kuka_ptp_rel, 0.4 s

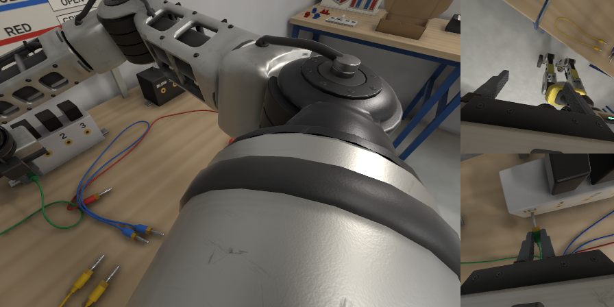R joints 93 28 -108 81 74 -67 76, 581 -164 58, 35 -11 -93, -30 -95 0, 14. L joints 25 123 23 129 -33 102 -135, 199 278 351, 0 0 -100, 0 -100 0, 110. Torso joints 416. Base. Head -69 49. Camera 68 -73 436, 24 -62 -75, -93 -36 0

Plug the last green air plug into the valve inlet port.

R: PTP_REL {A1 -0.08, A2 -0.10, A3 -0.03, A4 -0.27, A5 -0.39, A6 0.12, A7 -0.02}
R: GRIP(0.0)
L: PTP_REL {A1 0.11, A2 -0.07, A3 -0.04, A4 0.04, A5 0.00, A6 0.06, A7 0.03}
